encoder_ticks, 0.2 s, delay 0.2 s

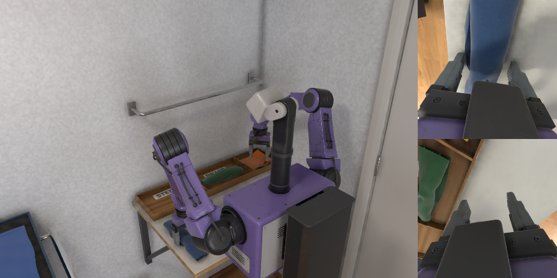R joints 158 17 -1 101 -1 -67 71, 498 -326 152, 0 0 -100, -76 -65 0, 66. L joints 152 8 16 133 -27 -29 51, 361 176 14, 0 0 -100, 1 -100 0, 78. Torso joints 678. Base. Camera -599 695 1001, 74 -50 -45, -57 -82 -3
3845,2245,2041,3198,2040,1285,2859,66,3781,2134,2232,3567,1740,1715,2628,78,678,0,0,2048

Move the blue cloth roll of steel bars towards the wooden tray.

3844,2245,2041,3198,2040,1285,2859,66,3781,2133,2232,3567,1741,1714,2628,29,678,0,0,2048
